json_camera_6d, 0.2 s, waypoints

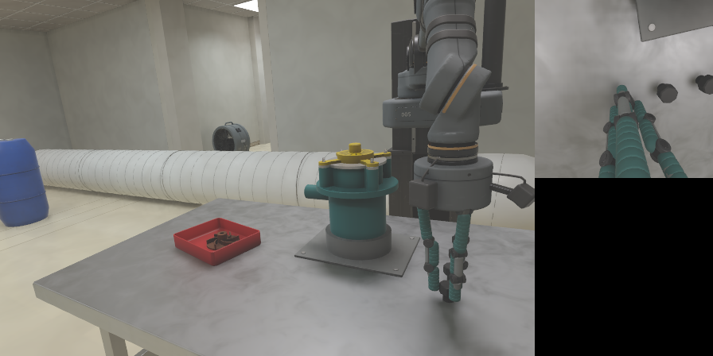R 283 167 550, 10 97 24, 3 -24 97, 25. Camera 1104, -9 -97 -23
{"arm": {"position": [0.283, 0.167, 0.550], "rotation": [-0.995, 0.088, 0.053, 0.030, -0.243, 0.970], "gripper": 0.025}}

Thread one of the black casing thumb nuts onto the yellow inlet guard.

{"arm": {"position": [0.283, 0.163, 0.549], "rotation": [-0.995, 0.095, 0.023, 0.000, -0.240, 0.971], "gripper": 0.016}}
